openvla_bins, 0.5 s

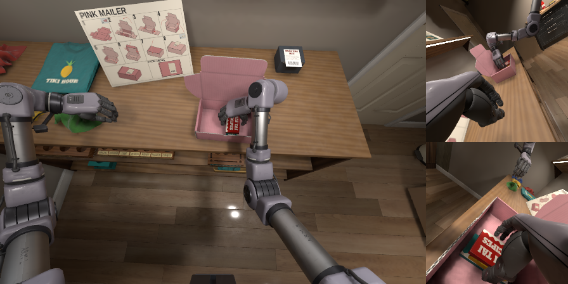R 86 -84 695, 0 36 93, -100 -9 4, 70, tips 15 4 125, 24 89 126, 5 89 125, -15 89 122, -36 86 110. L -378 -84 598, 25 29 92, -93 33 15, 5, tips 15 -37 124, 21 -57 126, 5 -57 126, -12 -58 122, -30 -58 110. Base. Head 0 69. Camera 1526, 0 -36 -93

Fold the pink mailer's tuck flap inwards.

140 119 89 134 106 150 188 128 128 128 128 128 128 128 128 128 128 128 128 128 128 128 128 128 128 128 128 128 14 128 128 128 128 128 128 128 128 128 128 128 128 128 128 128 128 128 128 128 128
